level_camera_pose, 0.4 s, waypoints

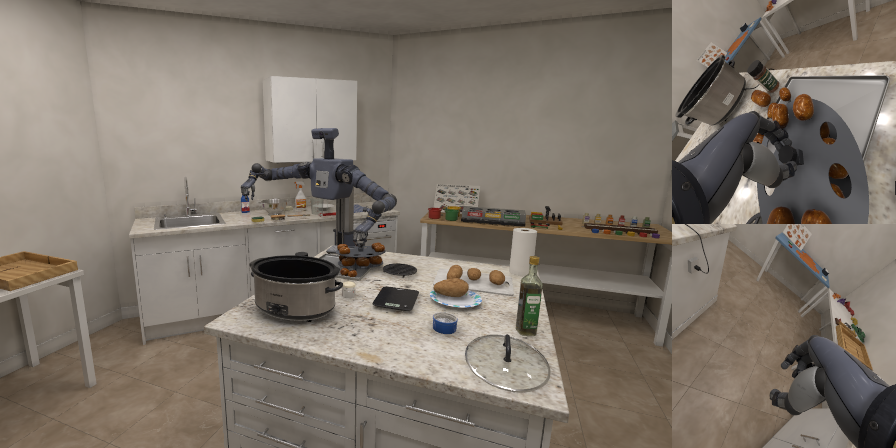R -586 426 2632, 0 100 1, -50 0 -87, 22, tips 15 21 124, 15 73 126, 7 43 74, -10 40 66, -21 39 59. L 136 586 2071, 0 100 1, 86 -1 52, 22, tips 15 -28 124, 23 -65 125, 6 -64 124, -10 -41 56, -22 -42 51. Base. Camera 715, 0 22 97, 100 0 0
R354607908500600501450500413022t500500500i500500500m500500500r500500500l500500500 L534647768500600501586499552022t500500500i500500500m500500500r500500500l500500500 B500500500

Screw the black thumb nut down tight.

Rl500500499 L534646768500600501596499526026t500503500i500497500m500497500r501500500l500501501
